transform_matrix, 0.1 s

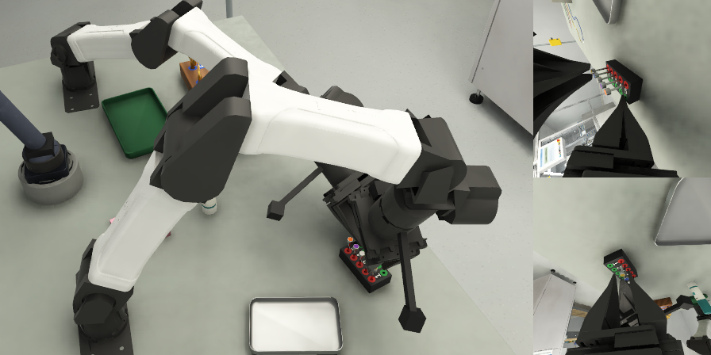R 454 -360 61, 1 40 -92, -100 6 1, 20. L 463 -286 29, 39 -78 -50, 7 57 -82, 0. Camera 167 -745 711, 20 66 -72, 96 -29 1
right matrix: -0.056 -0.998 0.011 0.454 -0.913 0.056 0.403 -0.360 -0.403 0.012 -0.915 0.061; gripper: 0.020
left matrix: -0.920 0.069 0.386 0.463 -0.283 0.565 -0.775 -0.286 -0.271 -0.822 -0.500 0.029; gripper: 0.000

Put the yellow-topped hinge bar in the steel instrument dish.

right matrix: -0.056 -0.998 0.011 0.454 -0.913 0.056 0.403 -0.360 -0.403 0.013 -0.915 0.061
